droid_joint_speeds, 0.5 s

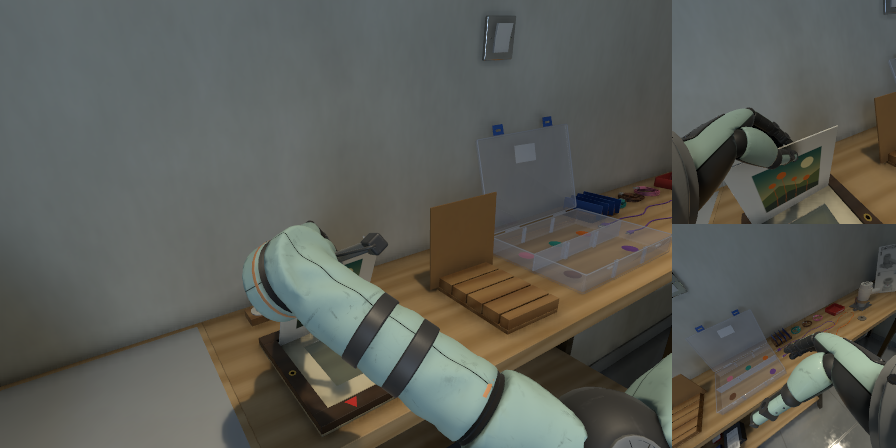R joints 112 80 -32 143 -119 104 -65, 375 -84 347, 23 78 -57, 88 -42 -22, 81, tips 13 -10 103, 18 89 104, 3 90 105. L joints 2 64 63 65 130 -90 8, 402 691 153, 53 -47 -71, -85 -35 -40, 0, tips 13 -34 105, 18 -47 105, 3 -46 105. Torso joints 136. Base. Camera -120 747 413, 92 -11 -37, -13 -99 -5

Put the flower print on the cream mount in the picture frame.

[0.00, 0.00, 0.00, 0.00, 0.00, 0.00, 0.00, 0.00, 0.000, 0.000, 0.000, 0.000, 0.000, 0.000, 0.000, 0.000, 0.000, -0.17, -0.34, 0.18, 0.36, 0.00, 0.04, -0.07, 0.83, -0.001, 0.014, 0.000, 0.000, -0.009, 0.001, 0.000, -0.008, 0.000, 0.000, 0.000, 0.000, 0.000]
